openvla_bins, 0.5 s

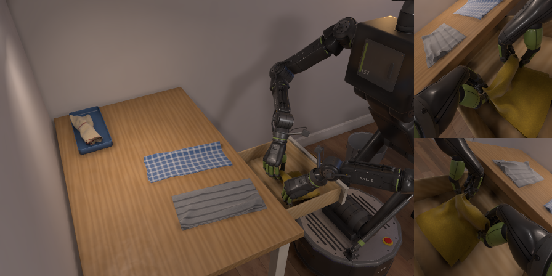R 297 152 1377, 24 83 51, -62 53 -58, 5, tips 16 37 123, 21 60 124, 4 55 125, -13 58 122, -29 59 110. L 324 219 1282, 11 64 76, 99 -5 -10, 6, tips 14 -37 123, 21 -61 126, 4 -56 125, -13 -60 123, -28 -59 110. Base. Camera 1672, -4 -80 -60

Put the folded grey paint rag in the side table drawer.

120 130 127 122 126 131 71 128 126 128 128 130 128 128 132 128 129 131 128 129 130 128 124 130 126 128 123 134 71 128 131 128 128 127 127 128 127 126 129 127 127 129 127 128 128 128 128
